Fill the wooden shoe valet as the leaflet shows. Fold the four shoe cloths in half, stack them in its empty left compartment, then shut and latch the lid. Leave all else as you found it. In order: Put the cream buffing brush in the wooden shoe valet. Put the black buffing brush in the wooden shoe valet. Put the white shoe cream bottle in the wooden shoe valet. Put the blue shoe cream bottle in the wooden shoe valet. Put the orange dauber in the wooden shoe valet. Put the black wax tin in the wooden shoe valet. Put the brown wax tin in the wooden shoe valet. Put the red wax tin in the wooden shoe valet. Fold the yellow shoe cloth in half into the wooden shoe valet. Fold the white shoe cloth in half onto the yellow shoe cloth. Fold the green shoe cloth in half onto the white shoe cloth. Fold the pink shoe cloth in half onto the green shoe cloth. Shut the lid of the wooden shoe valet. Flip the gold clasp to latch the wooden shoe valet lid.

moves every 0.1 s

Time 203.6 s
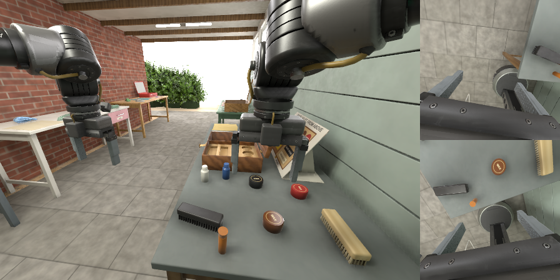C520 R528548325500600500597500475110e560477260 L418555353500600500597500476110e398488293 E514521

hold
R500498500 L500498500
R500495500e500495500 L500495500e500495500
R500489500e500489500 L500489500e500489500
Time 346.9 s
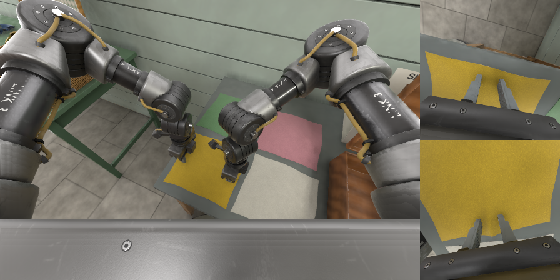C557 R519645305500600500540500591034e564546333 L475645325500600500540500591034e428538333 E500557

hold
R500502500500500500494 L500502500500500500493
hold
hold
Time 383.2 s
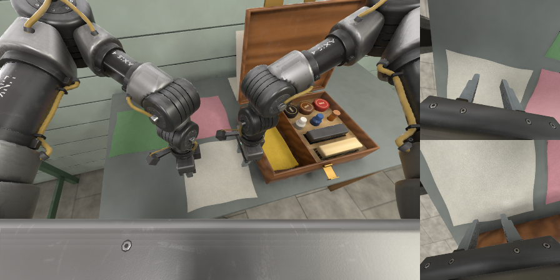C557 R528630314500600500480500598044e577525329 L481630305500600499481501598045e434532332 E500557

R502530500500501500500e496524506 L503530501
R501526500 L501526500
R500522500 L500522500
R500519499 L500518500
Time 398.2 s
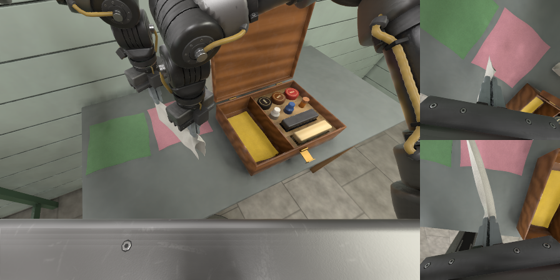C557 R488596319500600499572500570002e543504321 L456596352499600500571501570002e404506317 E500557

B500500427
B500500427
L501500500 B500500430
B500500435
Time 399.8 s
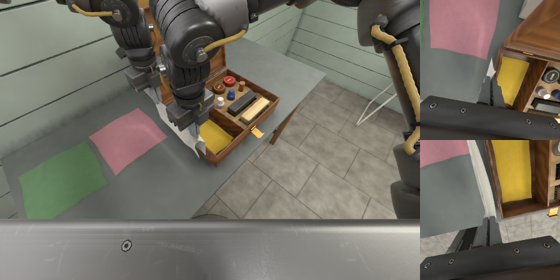C557 R488596319500600500572500570002e546504320 L455596352499600500571501570003e407506320 E500557

hold
hold
hold
hold
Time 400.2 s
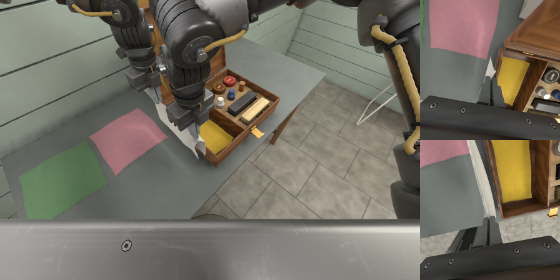C557 R488596319500600500572500570002e546504320 L455596352499600500571501570003e407506320 E500557

hold
hold
hold
R503499503 L503500503
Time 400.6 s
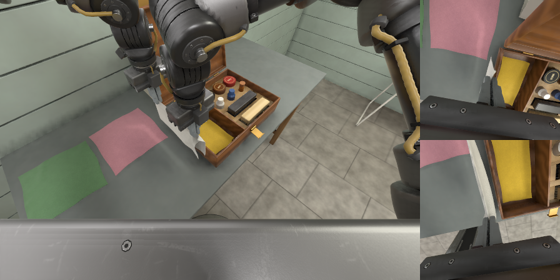C557 R488596319500600500571500570002e546504320 L455596352499600500571501570003e407506320 E500557

R506499506 L506500506500500499500
R510499510 L510499509
R513499512 L512499512
R514499514500499500500 L514499514
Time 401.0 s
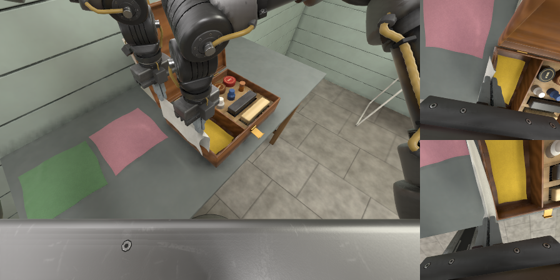C557 R492595322500600499572500570002e550504321 L459595356500600500571500570003e411507321 E500557

R514499514 L514499514
R514499514 L513499513501499500500
R513500513 L512500513
R510506510 L509506510
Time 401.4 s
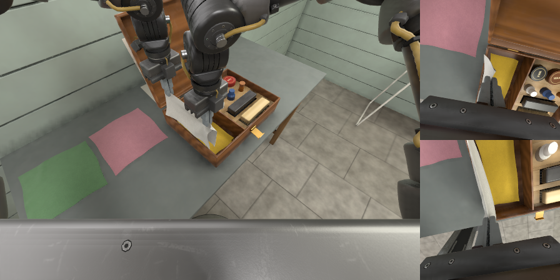C557 R498595329500600499571500571002e555504322 L465595362500600500571500571003e418508323 E500557

R506512506 L506512506
R502516502 L502516503
R500517500 L500517501
R499516499 L499516499
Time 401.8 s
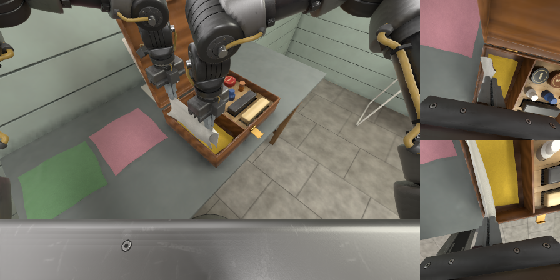C557 R499602330500600499571500571002e556508324 L466602363500600500571500571003e420512325 E500557

R499516498 L498516497
R498515497e496507503 L498515497
R497515497 L498515497
R497514497 L497515497
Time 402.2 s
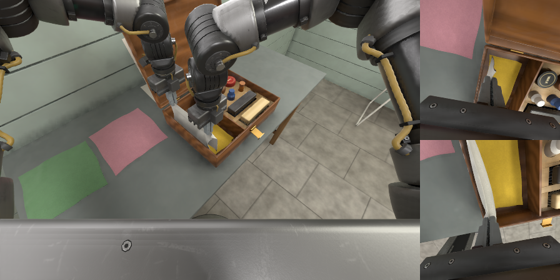C557 R498608329500600500571500571002e554512325 L465609362500600500571500571003e419516327 E500557

R497514497 L496514497
R498512497 L497511498
R498508498 L499508498
R499504499
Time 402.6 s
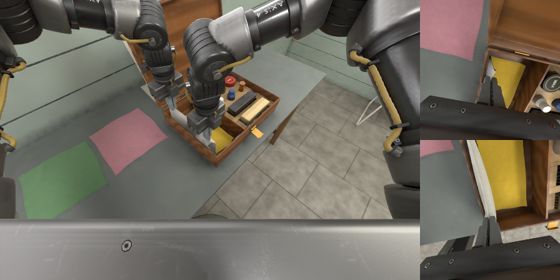C557 R497612328500600500571500571002e552516326 L464613361500600500571500571003e417519327 E500557

R500501499 L500501499
hold
hold
hold
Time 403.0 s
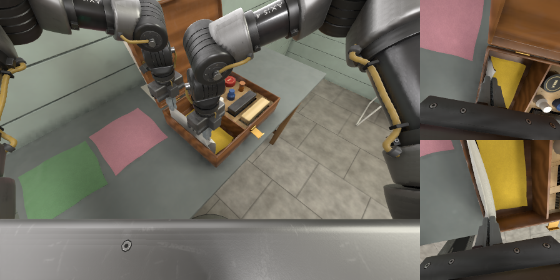C557 R497613328500600500571500571002e552516327 L464613361500600500571500571003e417519328 E500557

hold
hold
hold
hold
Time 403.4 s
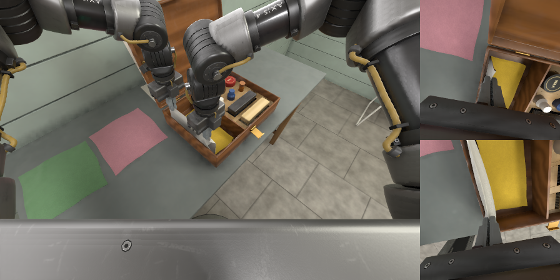C557 R497613328500600500571500571002e552516326 L464613361500600500571500571003e417519328 E500557

hold
hold
hold
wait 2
R501502500501500501500 L501501501
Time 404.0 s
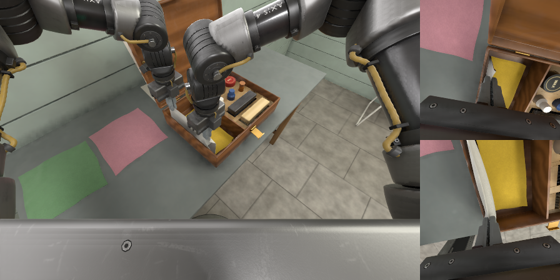C557 R497613328500600500571500571002e552516326 L464613361500600500571500571003e417519328 E500557

R502504501 L501504501
R503507502 L502507502
R503509503 L503508503
R504509504 L504509504
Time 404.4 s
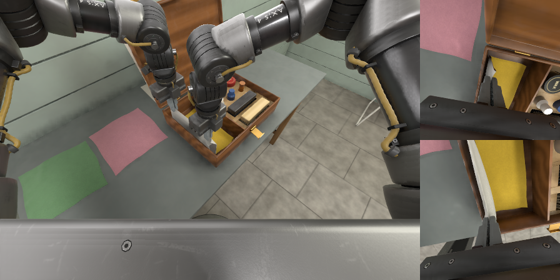C557 R498615328500600500571500571002e553518327 L465615362500600500571500571003e418521328 E500557

R505508505 L505508505
R506507506 L506507506
R507507506 L507507507
R507506507 L507507506
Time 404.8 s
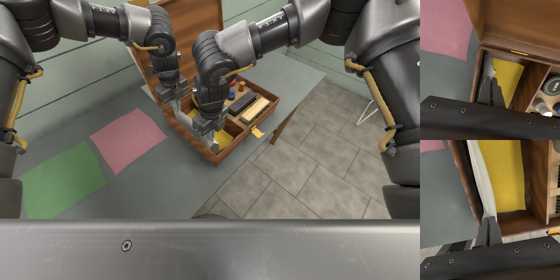C557 R500618330499600500571500571002e555520328 L467618364500600500571500571003e422523330 E500557

R507506507 L506507507
R507506507 L506506507
R507507507 L507507507
R507508507 L508507507
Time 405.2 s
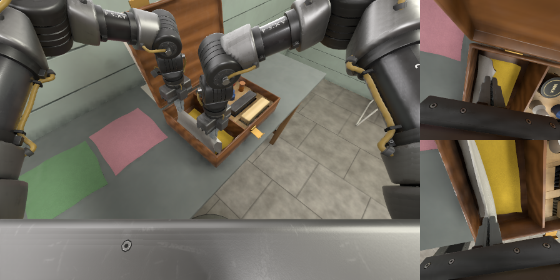C557 R503621333499600500571500571002e557522329 L469621367500600500571500571003e426526331 E500557

R508509507 L508508507
R508510507 L508509508
R508510508 L508510508
R508510508e503504501 L507511508
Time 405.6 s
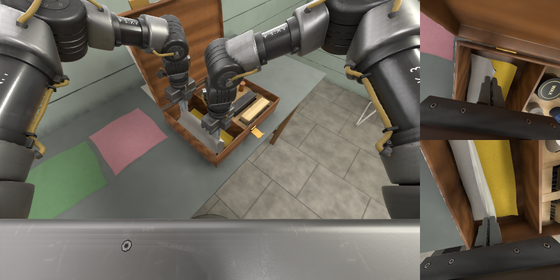C557 R506625337500600500571500571002e560525330 L473625370500600500571500571003e431529332 E500557

R507510508 L507511508
R507510507 L508511507
R507511507 L508511507
R508511508 L507510507
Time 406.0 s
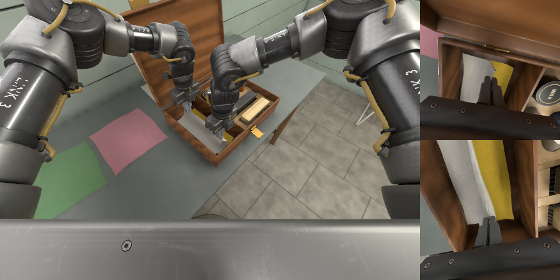C557 R509630340500600500571500571002e561528331 L476630373500600500571500571003e436534333 E500557

R508511508 L507510507
R507511507 L507511507
R507511507 L507511507
R507511507 L507511507
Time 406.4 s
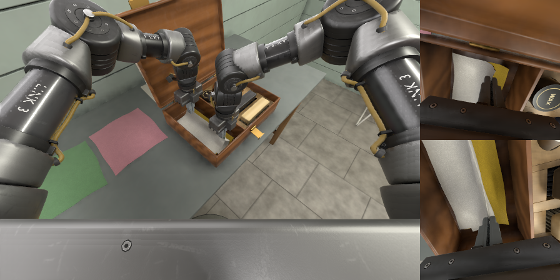C557 R512634343500600500571500571002e563531331 L479634376500600500571500571003e442538333 E500557

R507510507 L507511507
R507509506 L507509507
R506507505 L506508506
R505507505 L505507505
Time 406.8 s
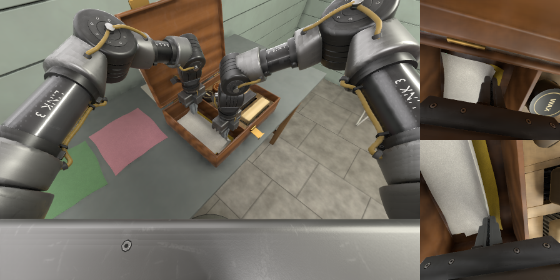C557 R515638346499600500571500571002e565534332 L482638379500600500571500571003e447542333 E500557

R505507505 L505506505
R505506505 L505505505
R504504504 L504504503
L502502502
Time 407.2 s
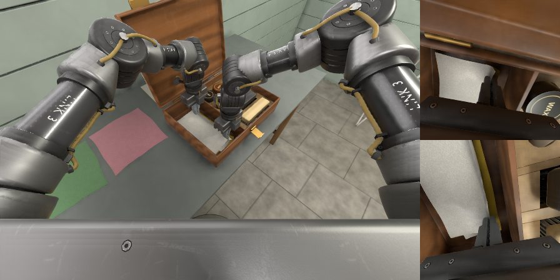C557 R517640347499600500571500571002e566536332 L483640381500600500571500571003e451545332 E500557

hold
hold
hold
R498497498 L498496498
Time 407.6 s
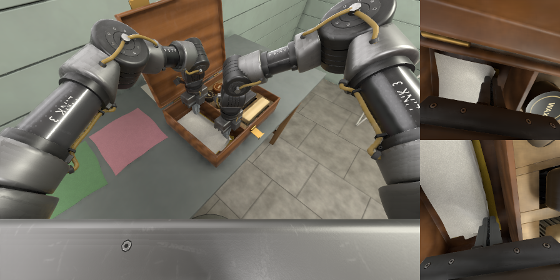C557 R517640348499600500571500571002e566536332 L484640381500600500571500571003e452546332 E500557

R496493495500500499500 L495492496499500501500
R493487492 L492486493
R490483490e494486498 L490483490
R489481489e493484497 L489480489
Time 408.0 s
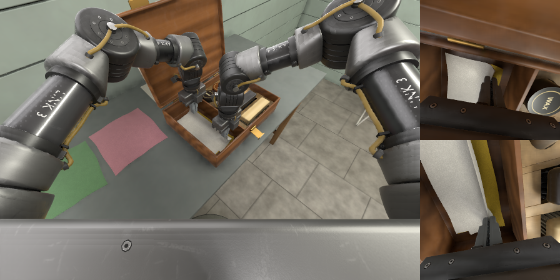C557 R515637345500600500571500571002e564532332 L481637379499600500571501571003e446540333 E500557

R489481489e493485497 L489481488
R489481488e494486497 L489481489
R489481489e494486497 L489481489
R489481489e493485496 L490481489
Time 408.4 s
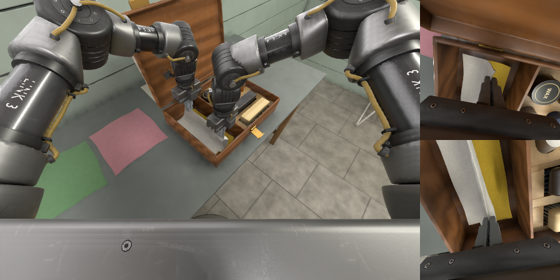C557 R510628340500600500571499571002e561526330 L476628374499600500571501571003e438533332 E500557

R489481489e494486496 L489481489
R489481488 L489481489
R489481489 L489481489
R489482488 L489481488
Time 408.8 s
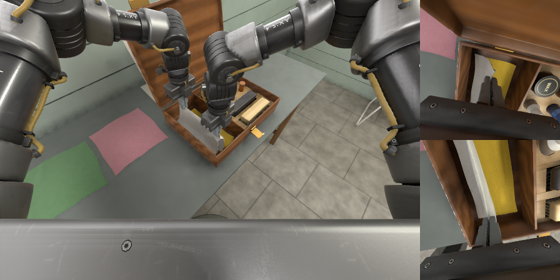C557 R505620336500600501571499571002e559521329 L472620369499600500571501571003e430526331 E500557

R489483489 L489482489
R489485489 L490484489
R490487490 L490487490
R491490491 L491490491
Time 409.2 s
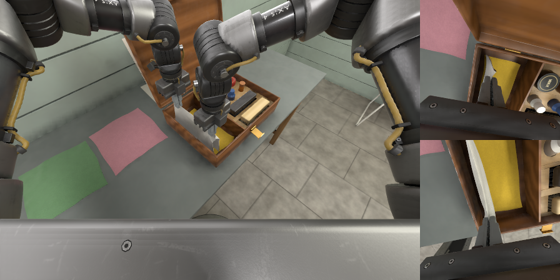C557 R501614332500600500571499571002e556517327 L468614365499600500571501571003e424520329 E500557

R492492492 L492492492
R493494493 L493494493
R495496494 L495496495
L497498497
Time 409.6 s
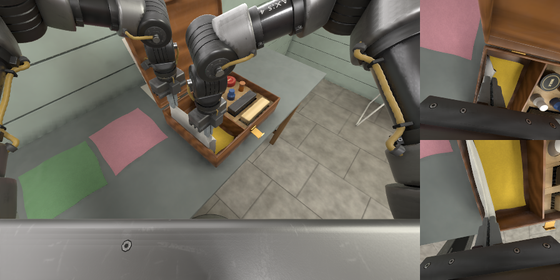C557 R498611329500600500571500571002e553515326 L465611362499600499571501571003e420518328 E500557

R500499499 L499499499
hold
hold
hold
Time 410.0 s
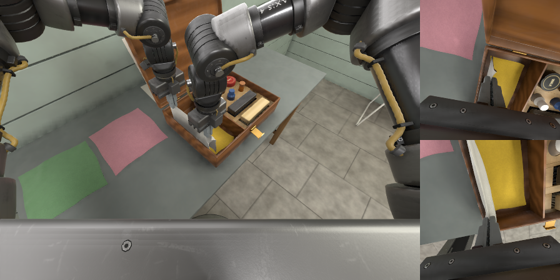C557 R498611329500600500571500571002e553515326 L464611362499600499571501571003e419518328 E500557

hold
hold
hold
hold
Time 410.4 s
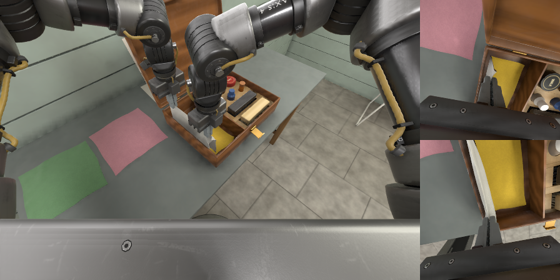C557 R498611329500600500571500571002e553515326 L464611362499600499571501571003e419518328 E500557

hold
hold
hold
hold
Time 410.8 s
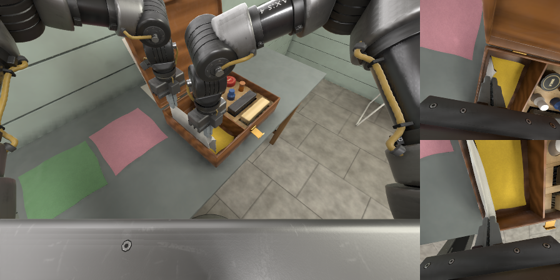C557 R498611329500600500571500571002e553515326 L464611362499600499571501571003e419518328 E500557

R500501499
R499505499 L500503499
R498509498 L499506498501500499500
R498512498 L498507498
